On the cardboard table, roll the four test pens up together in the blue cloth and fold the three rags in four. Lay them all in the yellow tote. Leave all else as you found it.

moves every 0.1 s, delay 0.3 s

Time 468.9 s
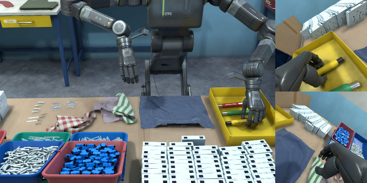C532 R493658533514599497511495401031t515524624i521569625m504569625r487570621l472572609e418594601 L613696503486599498490500600032t515477625i521430625m504430625r487429621l472427610e659630593

hold
Lt500496500i500503500m500502500r500502500l500502500
Lt500494500i500505500m500505500r500505500l500504500
Lt500494500i500505500l500505500
Lt500495500i500506500m500505500r500505500l500505500
Lt500498500i500506500m500505500r500505500l500506500
Lt500500499i500501500m500505500r500505500l500506500
Lt500494499i500503499m500500499r500505500l500505500
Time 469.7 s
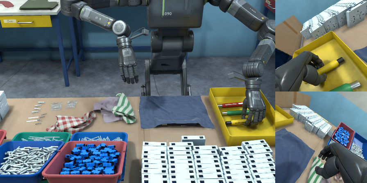C532 R493658533514599497511495401031t515524624i521569625m504569625r487570621l472572609e418594601 L613696503486599498490500600022t515472625i521435626m504435625r487435621l472433610e659630593

Lt501487497i499505498m500499499r501500500
Lt501481495i499507498m500501499r500501500
Li499508498
Lt500484495i500510497m500504499r500503499
Lt500485496
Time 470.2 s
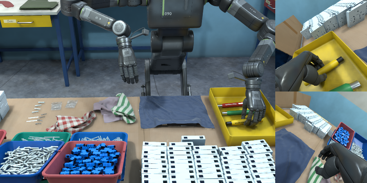C532 R493658533514599497511495401031t515524624i521569625m504569625r487570621l472572609e418594601 L613696503486599498490500600020t516470624i521435626m504435625r487437622l472439610e659630593

hold
hold
L500490501
L500481501
L499475501
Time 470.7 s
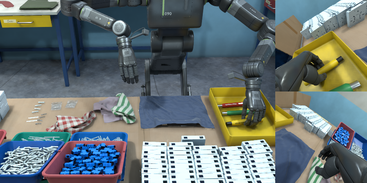C532 R493658533514599497511495401031t515524624i521569625m504569625r487570621l472572609e418594601 L613696503486599499490500600020t516470625i521436626m504436625r487437622l472439610e659630593

L496475502
L491473504499500500500
L485472506498501500500e504491498
L479473507497501500500e502492497
L475476508496501500500
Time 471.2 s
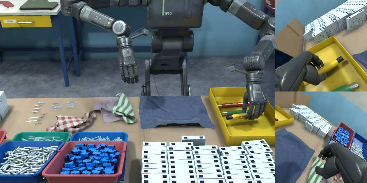C532 R493658533514599497511495401031t515524624i521569625m504569625r487570621l472572609e418594601 L611685504486599498490501600020t516470625i521436626m504436625r487437622l472439610e661626593

L469484509496501500500
L463493510496502500500
L459499510496502500500
L458500510496501500500
L458500511496501500500
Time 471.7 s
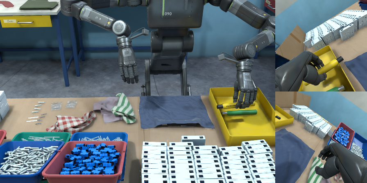C532 R493658533514599497511495401031t515524624i521569625m504569625r487570621l472572609e418594601 L597676508486599492492507599020t516470625i521436626m504436625r487437622l472439610e659626590

L459500511496501499500t499485495e480511487
L459500510496502499500e478510487
L458499510496502500500e476512487
L458500510496501500500e474513489
L460501510496501500500e473513489
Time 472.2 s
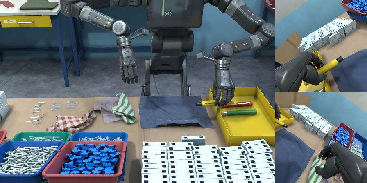C532 R493658533514599497511495401031t515524624i521569625m504569625r487570621l472572609e418594601 L576676512487598485495514599020t515470625i521436626m504436625r487437622l472439610e649632585

L463504509496501500500e473513491
L465510508497501500500e473514493
L467513507497501500500e473514495
L469515506497501500500e474513497
L470517506497501500500e474513499
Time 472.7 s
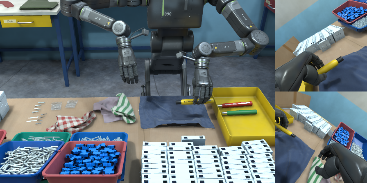C532 R492658533514599497511495401031t515524624i521569625m504569625r487570621l472572609e418594601 L555679517487597479497521598020t515470624i521436626m504436625r487437622l472439610e635639580

L471517505e474512500
L478516504498501500500e480510501
L487515504e487509502
L495514502e493507503
L499513501e496505503
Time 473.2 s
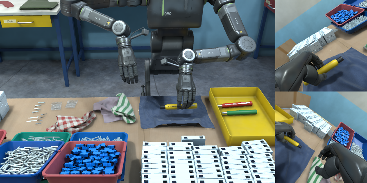C532 R492658533514599497511495401031t515524624i521569625m504569625r487570621l472572609e418594601 L540688519487596475499525597020t515470624i521436626m504436625r487437622l472439610e622645579

L501513501e498504503
L501513501
R501499501 L501508501
hold
hold
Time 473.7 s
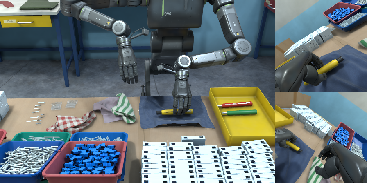C532 R492658533514599497511495401031t515524624i521569625m504569625r487570621l472572609e418594601 L539695520486596475499525597020t515470624i521436626m504436625r487437622l472439610e620648581

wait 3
L501498500
hold
Lt499485496i500509498m501503499r501504498
hold
hold
Lm500502499r500502499
hold
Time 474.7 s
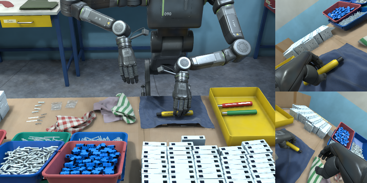C532 R492658533514599497511495401031t515524624i521569625m504569625r487570621l472572609e418594601 L539696519486596475499525597020t515471625i522436626m504436625r488438621l472439610e620649581

L501499501499502500500
L501500500499503500500
L502501500500504500500
L501501500500503500500
hold
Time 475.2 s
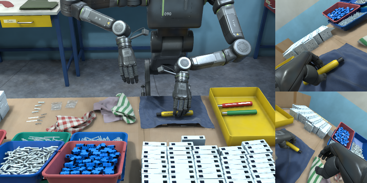C532 R492658533514599497511495401031t515524624i521569625m504569625r487570621l472572609e418594601 L539696519486596474502526597020t515471625i522437626m504436625r487437621l472439610e621648581

L500499501500501501500
Li499508497r500502499l501501499
hold
Lt499487497i499507498
Lt500495499i500503500m500501500r500501500
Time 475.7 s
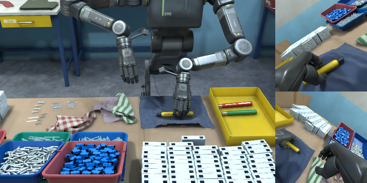C532 R492658533514599497511495401031t515524624i521569625m504569625r487570621l472572609e418594601 L539697519485596475504526597020t515471625i521437626m504436625r487437621l472439609e622648581

Lt500501500i501500500m500499500r500499500l499499501
Lt500501500i501499500l499498501
Lt500501500i500498500m500498500r500498500l500497500
Lt500502500i500497500m500497500r500497500l500497500
Lt500504500i500495500m500495500r500495500l500495500
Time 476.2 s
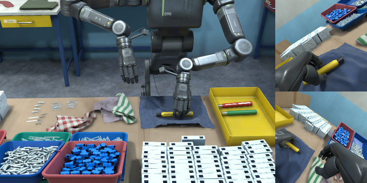C532 R492658533514599497511495401031t515524624i521569625m504569625r487570621l472572609e418594601 L539697519485596475504526597023t515473625i522435626m504435625r487436621l472438610e622648581

Lm500497500l500491500
Lt500502499
Li499500499
Ll500499500
hold
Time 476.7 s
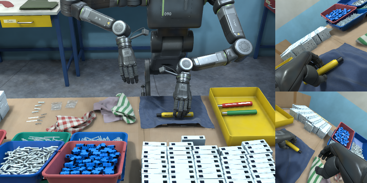C532 R492658533514599497511495401031t515524624i521569625m504569625r487570621l472572609e418594601 L539696519485596475504526597031t515476624i522430626m504431625r487431621l473429609e622648581

Lt500499500
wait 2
L501490503t500501500m500499500r500499500
L502480504501500499500
L504475504502500499500
L507476504503500500500i500499500r500499500l500499500e508488493
L516477503503499500500e515487495
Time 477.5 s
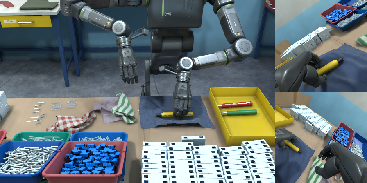C532 R492658533514599497511495401031t515524624i521569625m504569625r487570621l472572609e418594601 L539691520485596476504525597031t515476624i521431625m504430625r487430621l473428609e623647581

L526477502504498500500e522486498
L534478501504497500500e527486502
L537478501504497500500e529485503
L537479501504498500500e529485505
L538482501505498500500e529485507
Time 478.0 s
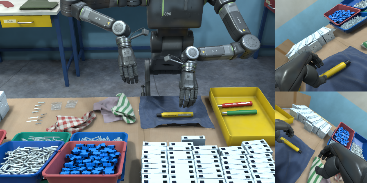C532 R492658533514599497511495401031t515524624i521569625m504569625r487570621l472572609e418594601 L549681521486597481502519598032t515477624i521430625m504430625r487429621l473427609e631641579

L539488500504498500500e529486510
L541495501504498500500e530487514
L542498501504499500500
L543499500504499500500
L542501500504498500500
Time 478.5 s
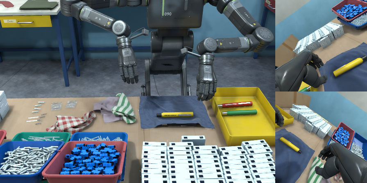C532 R492658533514599497511495401031t515524624i521569625m504569625r487570621l472572609e418594601 L570674521487598488498512599032t515477624i521430625m504430625r487429621l473427609e647634584

L541501500504498500500
L542501501504499501500
L543500501503499500500e524484519
L541501501503499500500e521484518
L539502500503498500500e517486516
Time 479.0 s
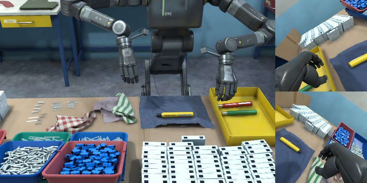C532 R493658533514599497511495401031t515524624i521569625m504569625r487570621l472572609e418594601 L589675521486599494495505600032t515477624i521430625m504430625r487429621l473427609e660628593

L531509500503499500500
L523517500
L517523501
L514525501
L511524501
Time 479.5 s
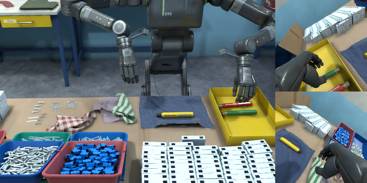C532 R493658533514599497511495401031t515524624i521569625m504569625r487570621l472572609e418594601 L608680521487599499494500600032t515477624i521430625m504430625r487429621l473427609e668622601

L508521501
L504517501
L502514500
L500513500
L500512500
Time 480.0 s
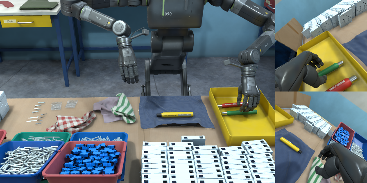C532 R493658533514599497511495401031t515524624i521569625m504569625r487570621l472572609e418594601 L612691521487599499494500600032t515477624i521430625m504430625r487429621l473427609e668626603

hold
L500502501
hold
hold
hold
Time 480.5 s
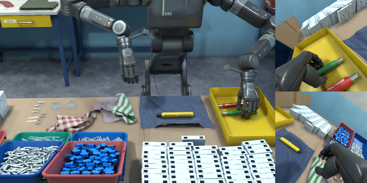C532 R493658533514599497511495401031t515524624i521569625m504569625r487570621l472572609e418594601 L612696521487599499494500600032t515477624i521430625m504430625r487429621l473427609e667628603

hold
hold
L499499500
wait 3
Lt500496500i500504500m500504500r500505500l500505500
hold
Lt500496500i500504500m500504500l500505500
Lt500497500i500504500m500505500r500505500l500505500
Lt500497500i500504500l500505500
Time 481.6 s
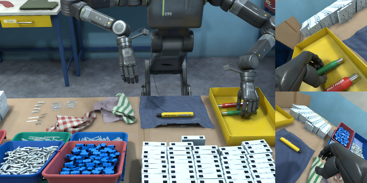C532 R493658533514599497511495401031t515524624i521569625m504569625r487570621l472572609e418594601 L612696520487599499494500600027t515474624i521433625m504433625r487433621l472431609e667628603

Lt500497500i500504500m500505500r500505500l500505500
Lt500501500i500504500m499500500r500505500l500506500
Lt500497500i500501500m500500499l500503500
Lt501491498i500502499m500501499r501501500l500501500
Lt501484496i500504498m500503499r501501500
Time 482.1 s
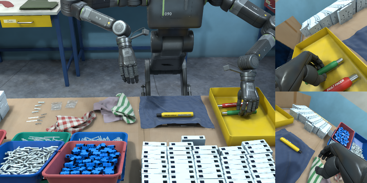C532 R493658533514599497511495401031t515524624i521569625m504569625r487570621l472572609e418594601 L612695520487599499494500600021t515473624i521438625m504437625r487439622l472440609e667628603

Li500506498
Li500508498m500504499r500503499l500501500
Lm501505499
hold
hold
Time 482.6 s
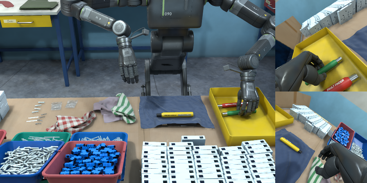C532 R493658533514599497511495401031t515524624i521569625m504569625r487570621l472572609e418594601 L612695520487599499494500600018t516470624i521437625m504438625r487439622l472440609e667628603

L500491501
L500482501500500501500
L500476500
L497476501
L491474502498500500500e503490498
L485472503496501500500
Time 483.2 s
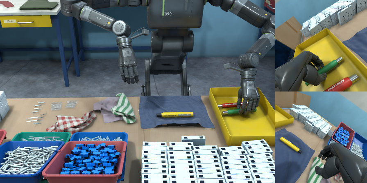C532 R493658533514599497511495401031t515524624i521569625m504569625r487570621l472572609e418594601 L612691521486599499494500600017t516470624i521437625m505438625r487439622l472441609e669626604

L480472503495501500500
L476476504495501500500
L469484504493502500500
L464493504491502500500
L459499504491502500500
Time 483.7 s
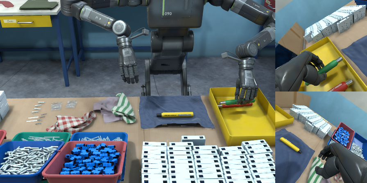C532 R493658533514599497511495401031t515524624i521569625m504569625r487570621l472572609e418594601 L606678521486599494495506600017t516470624i521437625m505438625r487440622l472441609e669623602

L459500503491502500500t499487496e481519486
L459500503491502500500
L459500503491502500500
L459500504491502500500
L459500504491503499500
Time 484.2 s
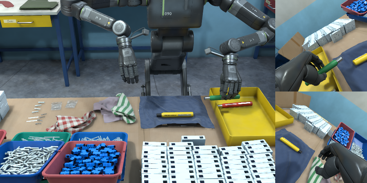C532 R493658533514599497511495401031t515524624i521569625m504569625r487570621l472572609e418594601 L586676523485597479498521598017t516470624i521437625m505438625r487440622l472441609e660632596

L459501504491503499500e472519489
L460502503491502500500e471518489
L463505503492501501500e471518492
L464510503493501500500
L468513502494501500500
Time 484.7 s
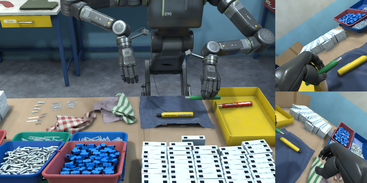C532 R493658533514599497511495401031t515524624i521569625m504569625r487570621l472572609e418594601 L565676524485592465503536593017t516470624i521437625m505438625r487440622l472441609e646643591

L470516502495501500500
L471517502495501501500
L472516502495501501500e474512499
L478515502496501500500
L486514501
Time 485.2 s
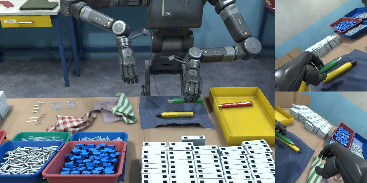C532 R492658533514599497511495401031t515524624i521569625m504569625r487570621l472572609e418594601 L546684525484588455504547588017t516470624i521437625m505438625r487440622l472441609e631653590

L494514500499500500500
L499512500
L501512500
L501511500t498487496i500507498m500504498
L501507500
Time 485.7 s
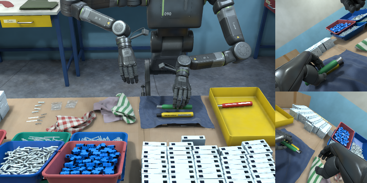C532 R492658533514599497511495401031t515524624i521569625m504569625r487570621l472572609e418594601 L539691525483586451505550586017t516470624i521437625m505438625r487440622l472441609e624656591

hold
hold
Lt499488497i499506499
Lt499495498i500502499m500502499r500501500
L501501500t500501500i500499500m500499500r500499500
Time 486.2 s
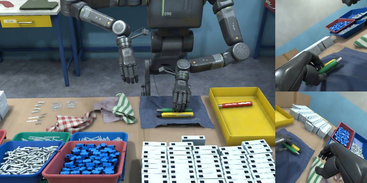C532 R493658533514599497511495401031t515524624i521569625m504569625r487570621l472572609e418594601 L539695525483586451505550586018t515470624i521438625m504438625r487440622l472441609e624657592

Lt500501500l500499500
Lt500499500
L501500501t500500499i500499500m500499500r500499500l500498500
Lt500502500i500496500m500496500r500493500l500492500
L501499501l500492500
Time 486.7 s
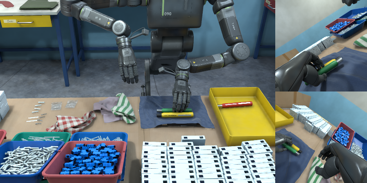C532 R492658533514599497511495401031t515524624i521569625m504569625r487570621l472572609e418594601 L539695525483586451505550586020t515472624i521437625m504438625r487439622l472440609e624657592

Lm500497501l500493500
Lm500498501
hold
hold
L501491502501500500500t500501500i500499500m500499500l500499500
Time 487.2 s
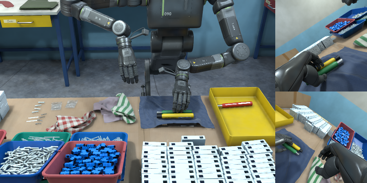C532 R492658533514599497511495401031t515524624i521569625m504569625r487570621l472572609e418594601 L539695525483586451505550586026t515474624i521433625m504433625r487432622l472431609e624657592

L501484503503500500500i500498500m500498500r500499500l500498500e504493493
L502479503504500500500
L505480503504500500500t500503500i500498500m500498500r500497500l500497500
L515479504506499500500i500498500m500498500
L525478504509498500500
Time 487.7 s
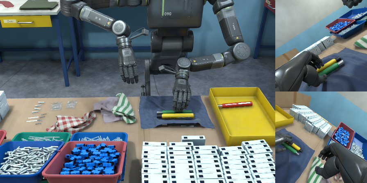C532 R492658533514599497511495401031t515524624i521569625m504569625r487570621l472572609e418594601 L539691525483587453505548588028t515474624i521432625m504431626r487431622l472429609e625655590

L532477505511497500500e526483496
L535477505511497500500e528481497
L537479505511497500500e528481499
L538481505511497500500e528482502
L540487505509497500500e530483507
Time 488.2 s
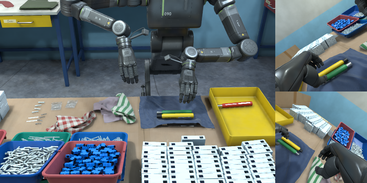C532 R493658533514599497511495401031t515524624i521569625m504569625r487570621l472572609e418594601 L551680528485593467501533594033t515477624i521429625m504429626r487429622l472427609e635649588

L540494506507498500500e531484512
L542499506507498500500e533484516
L542500506507498500500e532483518
L543500506507498501500e531482520
L542501507506498501500e530481521
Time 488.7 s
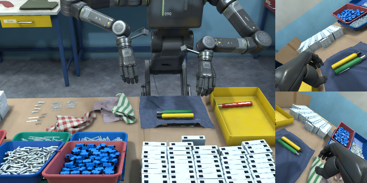C532 R493658533514599497511495401031t515524624i521569625m504569625r487570621l472572609e418594601 L569675530486597480497520598033t515477624i521429625m504429626r487429622l472427609e651640593

L542501506506498500500
L542501506507499500500
L541500506507499500500
L540503506506498500500
L533509505504498500500
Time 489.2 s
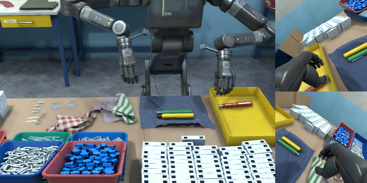C532 R493658533514599497511495401031t515524624i521569625m504569625r487570621l472572609e418594601 L591675533486599491494508599033t515477624i521429625m504429626r487429622l472427609e666630603

L524516503503499500500
L518522502
L514525501
L511525501
L508523501
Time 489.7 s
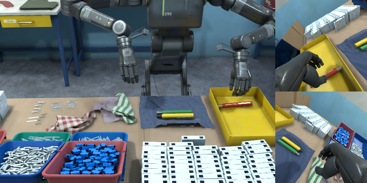C532 R493658533514599497511495401031t515524624i521569625m504569625r487570621l472572609e418594601 L608681536486599499492499600033t515477624i521429625m504429626r487429622l472427609e673625612

L505518501
L502514501
L500513501e498502499
L499512500
hold
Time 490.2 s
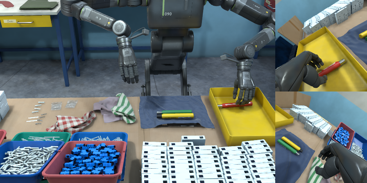C532 R493658533514599497511495401031t515524624i521569625m504569625r487570621l472572609e418594601 L612692536486599499492500600033t515477624i521429625m504429626r487429622l472427609e673627614

hold
L500499500
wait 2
Lt500495500i500505500m500506500r500505500l500504500
hold
Lt500495500i500505500m500506500r500505500l500505500
Lt500496500i500505500m500506500r500505500l500505500
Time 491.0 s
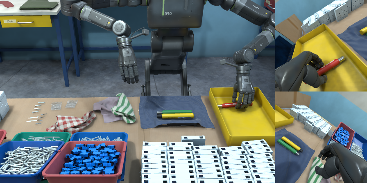C532 R493658533514599497511495401031t515524624i521569625m504569625r487570621l472572609e418594601 L612696536486599499492500600033t515477624i521429625m504429626r487429622l472427609e672628614

Lt500496500i500505500m500506500r500505500l500506500
Lt500499500i500505500m500503500r500505500l500506500
Lt500498499i499501499r500507500l500507500
Lt501491498i499503499m500502499r500505500
Lt501485496i499505498m500503498r500502499
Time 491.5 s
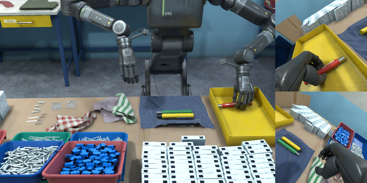C532 R493658533514599497511495401031t515524624i521569625m504569625r487570621l472572609e418594601 L612696536486599499492500600020t515472625i521437626m504438626r487438622l472437610e672628614

Lt501484496i500507498m500504498r501503499
Li500508498m500505498
Lt500486496r501502499l500501500
Lr500502499
Lt499485496
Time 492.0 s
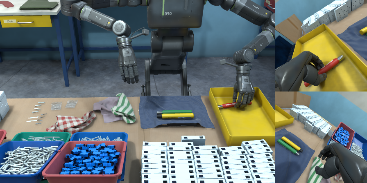C532 R493658533514599497511495401031t515524624i521569625m504569625r487570621l472572609e418594601 L612696536486599499492500600018t516470624i521437625m504439626r487441622l472442610e672628614

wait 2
L500491501
L500482501
L499477500499500501500
L497477500
L492474500498501500500
